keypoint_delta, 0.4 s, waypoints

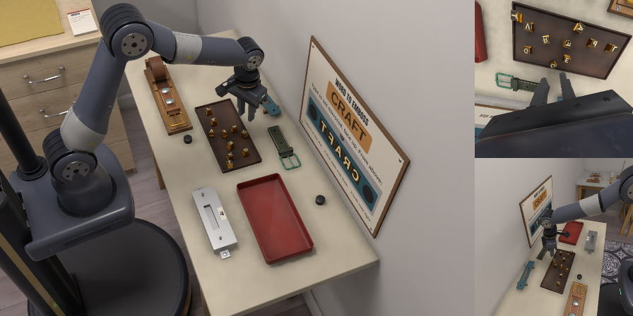R 22 1018 977, 0 100 0, -77 0 64, 26. Base. Camera 1117, 0 78 62, 100 0 0

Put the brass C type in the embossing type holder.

R496567494503500503498500498 B500500500
